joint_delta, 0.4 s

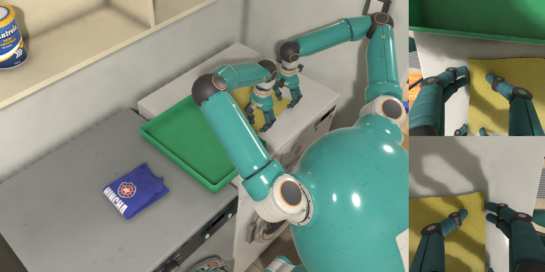R joints 145 80 -108 121 106 -81 -122, 448 -233 25, 1 -12 -99, -99 -11 1, 33, tips 0 -25 146, 12 24 147, -12 24 147. L joints 150 35 -103 99 -60 68 93, 427 -61 25, 1 0 -100, 99 13 1, 32, tips 0 25 146, 12 -24 147, -12 -24 146. Torso joints 336. Base. Camera -213 726 1003, 53 -44 -72, -65 -76 -1

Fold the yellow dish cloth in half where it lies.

R494500498504493506503499t500499500i500501500m500501500 L496498497502495494503499t500500500i500500500m500499500
